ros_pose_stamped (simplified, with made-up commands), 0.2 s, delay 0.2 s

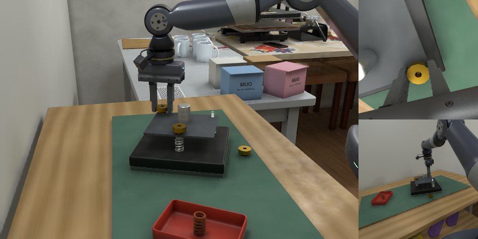R 678 100 112, 0 0 -100, 100 -7 0, 31. Base. Camera 465 999 444, 17 -91 -37, -98 -18 0
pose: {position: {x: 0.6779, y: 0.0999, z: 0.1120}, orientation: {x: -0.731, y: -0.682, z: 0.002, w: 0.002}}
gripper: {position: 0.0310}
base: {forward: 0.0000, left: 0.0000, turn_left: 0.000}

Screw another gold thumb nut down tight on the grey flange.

pose: {position: {x: 0.6781, y: 0.0993, z: 0.1091}, orientation: {x: -0.956, y: -0.293, z: 0.003, w: -0.002}}
gripper: {position: 0.0000}
base: {forward: 0.0000, left: 0.0001, turn_left: 0.000}
